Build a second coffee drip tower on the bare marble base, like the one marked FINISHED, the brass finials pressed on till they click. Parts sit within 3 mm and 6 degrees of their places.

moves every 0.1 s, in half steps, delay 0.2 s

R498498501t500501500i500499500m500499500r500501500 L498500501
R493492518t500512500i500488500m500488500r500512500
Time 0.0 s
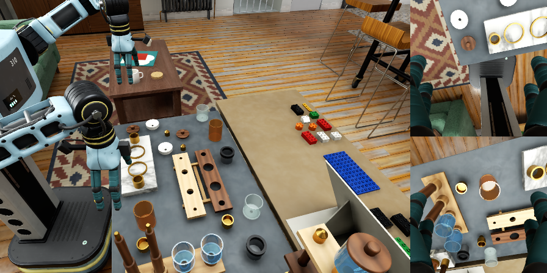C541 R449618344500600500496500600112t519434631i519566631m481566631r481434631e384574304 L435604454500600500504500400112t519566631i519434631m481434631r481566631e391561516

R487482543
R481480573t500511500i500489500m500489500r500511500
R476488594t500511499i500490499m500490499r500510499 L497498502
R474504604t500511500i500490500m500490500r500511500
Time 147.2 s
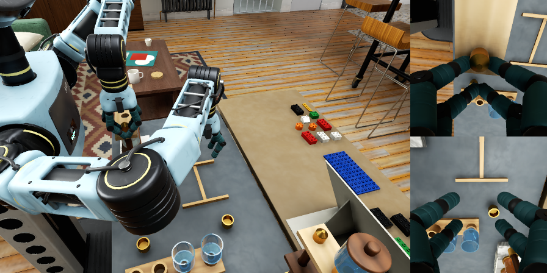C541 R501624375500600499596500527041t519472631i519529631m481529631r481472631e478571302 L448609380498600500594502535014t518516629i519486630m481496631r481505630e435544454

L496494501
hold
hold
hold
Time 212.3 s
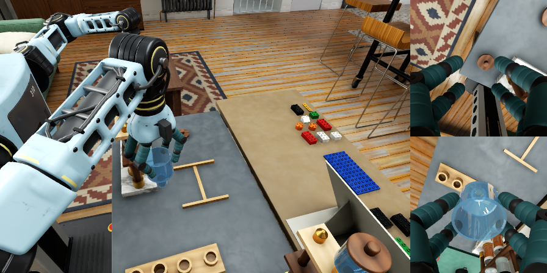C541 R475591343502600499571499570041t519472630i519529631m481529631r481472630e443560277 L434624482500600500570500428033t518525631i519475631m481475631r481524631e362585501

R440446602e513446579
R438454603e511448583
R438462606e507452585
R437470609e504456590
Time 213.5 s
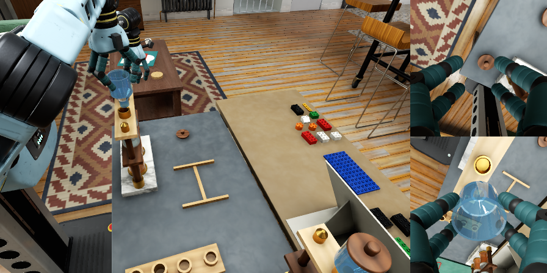C541 R443582399502600498571500570041t519472630i519529631m481529631r481472630e443539323 L434624482500600500570500428033t518525631i519475631m481475631r481524631e362585501

hold
hold
R499500498
hold
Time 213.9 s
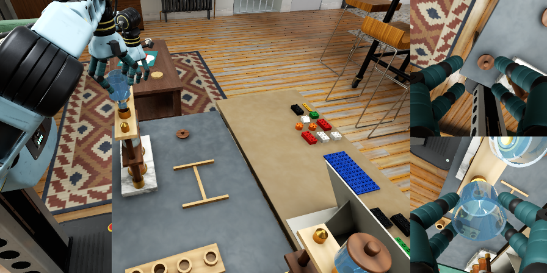C541 R442586402502600499571499570041t519472630i519529631m481529631r481472630e444540326 L434624482500600500570500428033t518525631i519475631m481475631r481524631e362585501

hold
R499502498
R497506500
R496510498
R498512497
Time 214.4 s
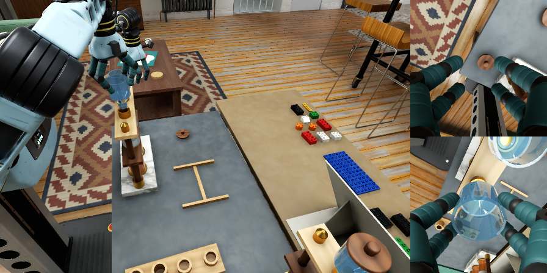C541 R442586402502600499571499570041t519472630i519529631m481529631r481472630e444540326 L434624482500600500570500428033t518525631i519475631m481475631r481524631e362585501

R498514497
R498514497
R498512497
R498512497
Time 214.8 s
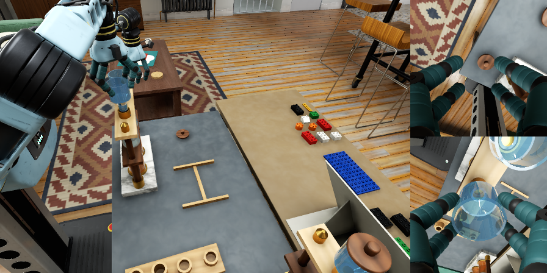C541 R441589402502600499571499570041t519472630i519529631m481529631r481472630e444541326 L434624482500600500570500428033t518525631i519475631m481475631r481524631e362585501

R500512497
R500512497
R500512497
R498512497
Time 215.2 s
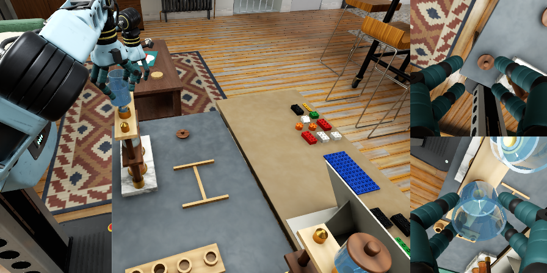C541 R442591402502600499571499570041t519472630i519529631m481529631r481472630e445541326 L434624482500600500570500428033t518525631i519475631m481475631r481524631e362585501

R498508497
hold
hold
hold
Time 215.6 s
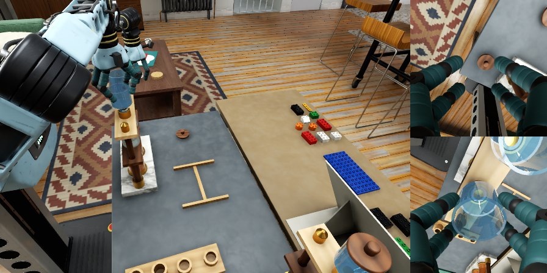C541 R442593402502600499571499570041t519472630i519529631m481529631r481472630e446542326 L434624482500600500570500428033t518525631i519475631m481475631r481524631e362585501

hold
hold
R499500496
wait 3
Rt500504500i500492499m500492499r500507499
Rt500501500i500498500m500498500r500502500
Rt500499500i500501500m500501500r500499500
Rt500497500i500503500m500503500r500497500
Rt500495500i500505500m500505500r500494500
Rt500492500i500507500m500507500r500492500
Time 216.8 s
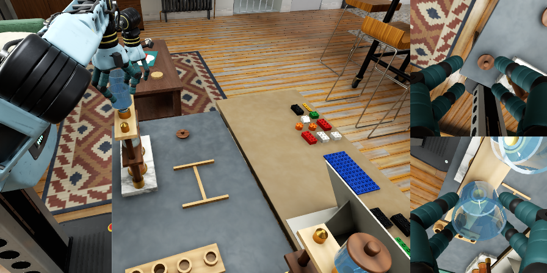C541 R442593402502600499571499570044t519470631i519530631m481531631r481470631e446542325 L434624482500600500570500428033t518525631i519475631m481475631r481524631e362585501

Rt500494500m500505500r500494500
Rt500497500i500503500r500497500
hold
hold
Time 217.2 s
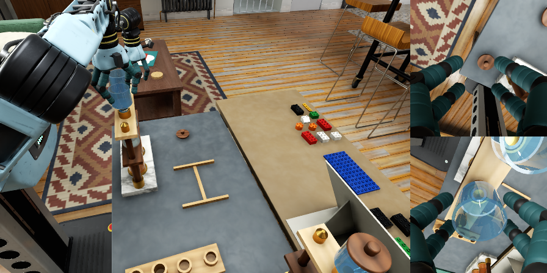C541 R442593402502600499571499570058t519463631i519537631m481537631r481463631e446542325 L434624482500600500570500428033t518525631i519475631m481475631r481524631e362585501

R498464494 L511518514500510500500
R501432484e482482493 L522542526500518500500
R505426448e485482458 L524578525500526500500
R509446407e495492418 L517606509502530499500
R515470375500500503500e502508388 L502622483502532499500
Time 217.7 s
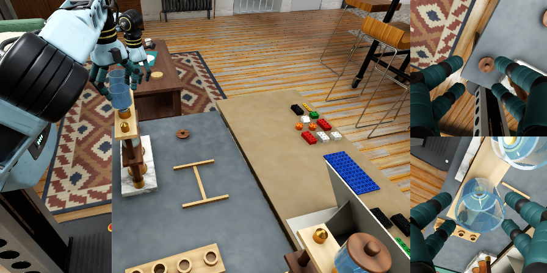C541 R442584399502600500571499570058t519463631i519537631m481537631r481463631e444540323 L437631486499600500563500423033t518525631i519475631m481475631r481524631e363585501

R517488361e500520376 L485622461500534497500
R517506361e498532376 L464612440500534497500
R513522369e494542381 L445596426499534498500
R509540394498500501500e494544401 L429576414499534498500
